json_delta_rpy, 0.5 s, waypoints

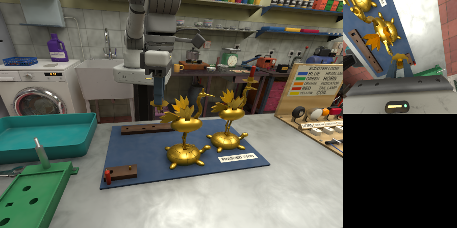R 723 273 251, 0 0 -100, 100 0 0, 17. Camera 1118 340 408, -89 -7 -45, -11 99 5

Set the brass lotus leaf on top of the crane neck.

{"arm": {"position": {"x": -54.2, "y": 96.2, "z": 59.6}, "rotation": {"roll": 0.2, "pitch": 0.6, "yaw": -1.7}, "grip": 0.00}}
